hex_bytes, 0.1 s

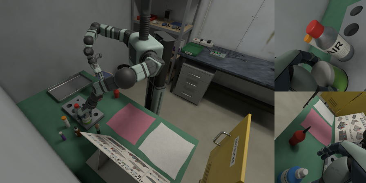R -262 642 827, 0 100 0, 59 0 -81, 64, tips 13 1 105, 20 77 106, 5 78 105, -9 34 55. L -302 726 516, 0 100 0, 93 0 37, 47, tips 13 -9 104, 20 -69 105, 5 -69 105, -8 -36 46. Base. Camera 801, 3 68 73, 100 -4 0

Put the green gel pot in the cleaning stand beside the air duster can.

8008008008008008003328008008008008008008008008008008008008037F881880080080098B800800800800800800800800800800800800800800800
